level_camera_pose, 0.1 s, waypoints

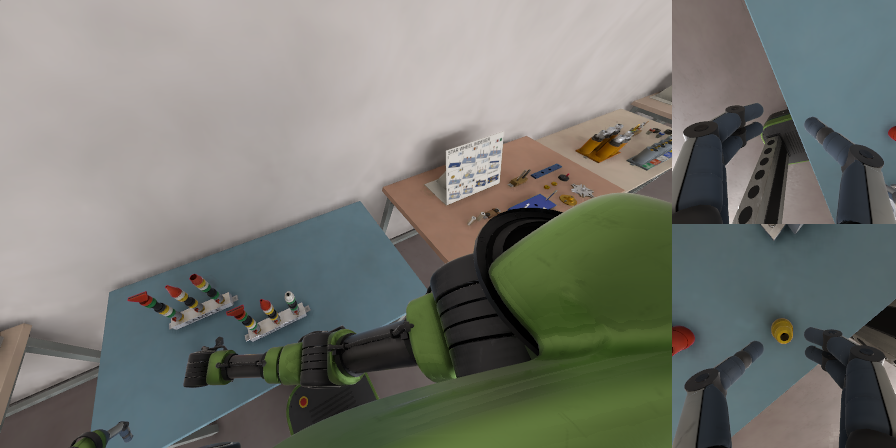R -385 923 69, 13 99 -3, 96 -13 -25, 45, tips 0 -32 145, 12 30 146, -12 31 147. L -579 854 -125, 0 99 -13, 2 13 99, 45, tips 0 32 145, 12 -31 147, -12 -31 146. Base. Camera 1788, 0 79 61, 100 0 0
R404731267513599497596487475045t500500500i500500500m500500500 L355714219500599487502513599045t500500500i500500500m500500500 B500500500

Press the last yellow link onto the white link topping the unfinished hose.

R404731267513599497596487476046 Lt500498500i500501500m500500501 B500499500
